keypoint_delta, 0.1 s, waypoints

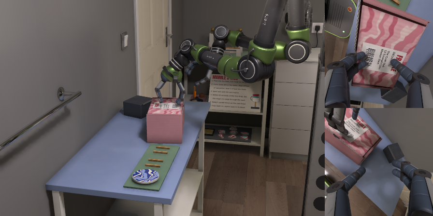R 134 485 1820, -74 67 1, -46 -52 72, 60, tips 0 -39 145, 12 38 147, -12 38 147. L 22 545 1668, -8 100 0, -99 -8 -8, 56, tips 0 36 145, 12 -39 147, -12 -36 147. Base. Camera 702, -1 33 94, 100 2 0

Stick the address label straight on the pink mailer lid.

R500499499499500500499500500t500500500i500500500m500500500 L510450420504500500496500500t500500500i500503499m500501499 B500500500
